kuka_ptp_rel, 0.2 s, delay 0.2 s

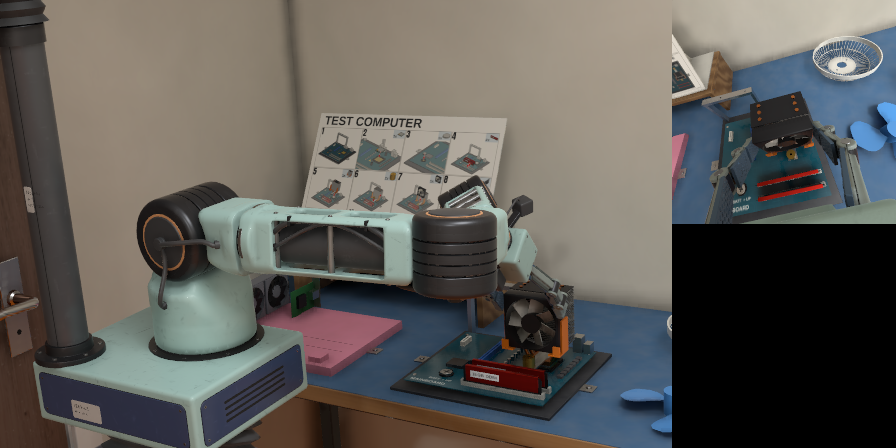R joints 93 89 83 124 61 -49 41, 545 -215 126, 67 0 -74, 1 -100 1, 91. Torso joints 392. Base. Camera -940 -894 726, 79 55 -27, 55 -83 -8

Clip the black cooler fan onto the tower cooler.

PTP_REL {A1 -0.02, A2 0.08, A3 -0.12, A4 -0.03, A5 -0.15, A6 0.05, A7 0.04}
GRIP(82.4)
